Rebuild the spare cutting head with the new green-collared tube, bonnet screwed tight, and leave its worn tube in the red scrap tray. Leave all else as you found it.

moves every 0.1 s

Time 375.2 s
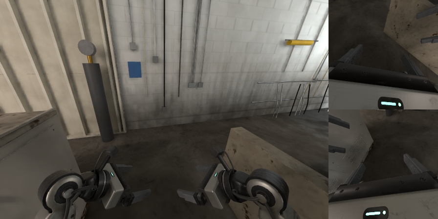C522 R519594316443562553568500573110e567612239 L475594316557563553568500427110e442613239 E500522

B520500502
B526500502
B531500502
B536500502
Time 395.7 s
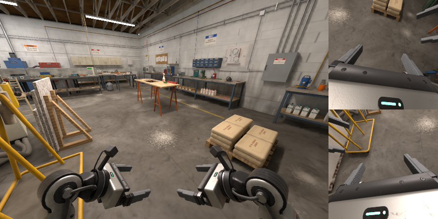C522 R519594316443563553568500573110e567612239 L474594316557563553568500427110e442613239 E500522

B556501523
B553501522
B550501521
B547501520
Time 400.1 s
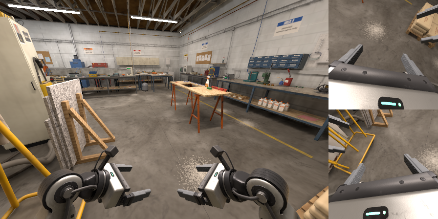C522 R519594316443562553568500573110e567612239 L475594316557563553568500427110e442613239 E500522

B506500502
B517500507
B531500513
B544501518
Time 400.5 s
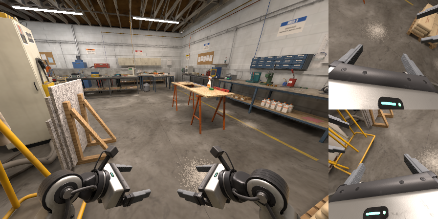C522 R519594316443562553568500573110e567612240 L475594316557563553568500427110e442613239 E500522

B554501522
B560501525
B563501527
B563502527
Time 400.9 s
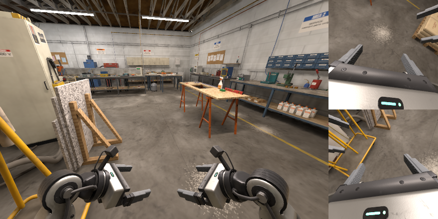C522 R519594316443562553568500573110e567612239 L475594316557563553568500427110e442613239 E500522

R499500500 L499500500 B560502525
B553501523
B543501519
R501499499 L501499499 B532501514
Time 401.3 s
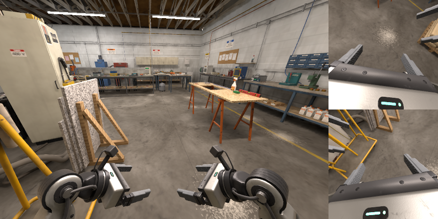C522 R519594316443563553568500573110e566612241 L474594315557563553568500427110e442613240 E500522

B519500508
hold
B502500500
B504500499
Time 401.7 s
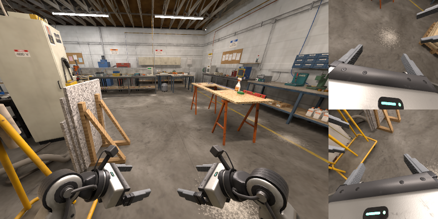C522 R519594316443562553568500573110e567612240 L475594316557563553568500427110e442613239 E500522

B509500500
B513500500
B517500500
B521500500
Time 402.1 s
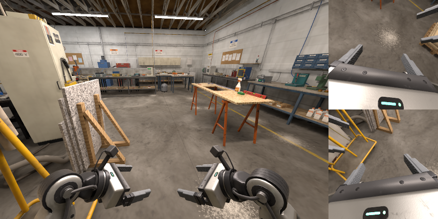C522 R519594316443562553568500573110e567612240 L475594316557563553568500427110e442613239 E500522

B524500500
B527500500
B530500500
B533500500
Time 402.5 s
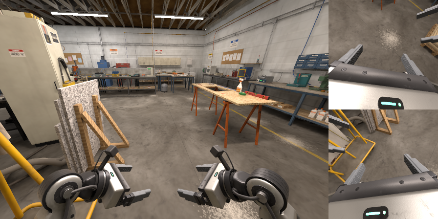C522 R519594316443562553568500573110e567612240 L475594316557563553568500427110e442613239 E500522

B536500500
B539500500
B542500500
B545500500
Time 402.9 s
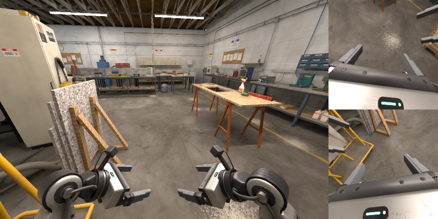C522 R519594316443562553568500573110e567612242 L475594316557563553568500427110e442613241 E500522

B548500500
B551500500
B553500500
B555500500
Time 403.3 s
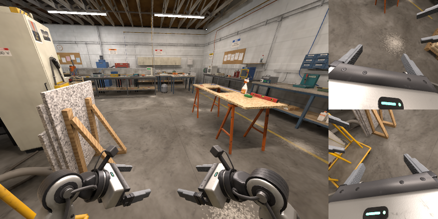C522 R519594316443562553568500573110e567612239 L475594316557563553568500427110e442613239 E500522

B558500500
B561500500
B563500500
B565500500
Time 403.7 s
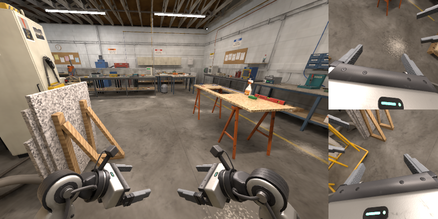C522 R519594316443562553568500573110e567612239 L475594316557563553568500427110e442613239 E500522

B566500500
B568500500
B570500500
B572500500
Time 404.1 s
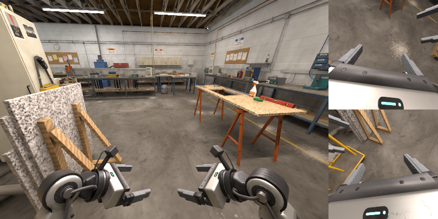C522 R519594316443562553568500573110e567612243 L475594316557563553568500427110e442613243 E500522

B573500500
B574500500
B575500500
B576500500
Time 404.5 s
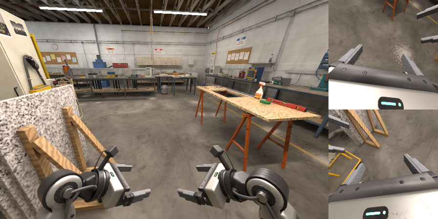C522 R519594316443562553568500573110e567612239 L475594316557563553568500427110e442613239 E500522

B577500500
B577500500
B578500500
B578500500
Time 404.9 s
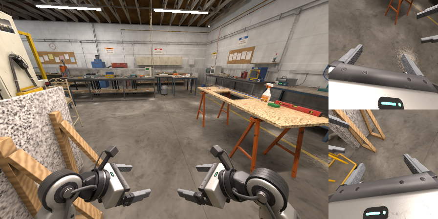C522 R519594316443562553568500573110e567612239 L475594316557563553568500427110e442613239 E500522

B578500500
B578500500
B578500500
B578500500
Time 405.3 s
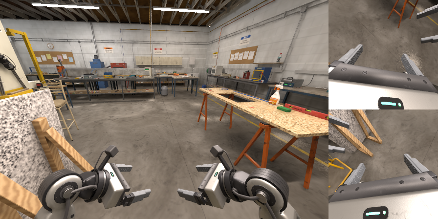C522 R519594316443562553568500573110e567612239 L475594316557563553568500427110e442613239 E500522

B578501500
B577501500
B576500500
B575500500
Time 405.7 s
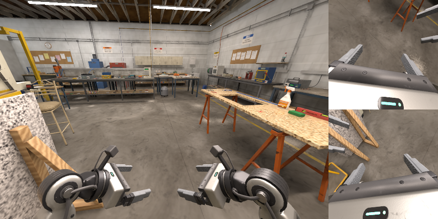C522 R519594316443563553568500573110e567612243 L475594316557563553568500427110e442613243 E500522

B573500500
B572500501
B571500501
B570500500
